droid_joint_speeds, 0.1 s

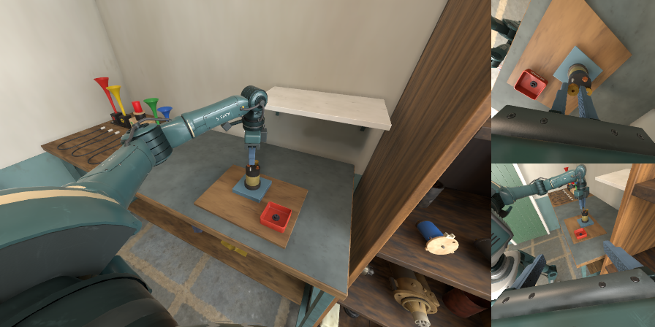R joints 32 56 4 114 -58 87 -39, 384 -227 356, 13 89 -43, 99 -11 7, 110. L joints 77 44 -66 74 -104 102 147, 553 322 170, 0 1 -100, 86 51 0, 20. Torso joints 446. Base. Head 34 36. Camera 102 48 536, 67 45 -59, 55 -83 0

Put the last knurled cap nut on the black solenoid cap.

[-0.01, 0.00, 0.01, -0.01, 0.00, 0.01, -0.02, 0.00, 0.00, -0.06, -0.01, -0.08, -0.01, 0.00, 0.21, 1.00, 0.000, 0.000, 0.000, 0.00, 0.00, 0.00]
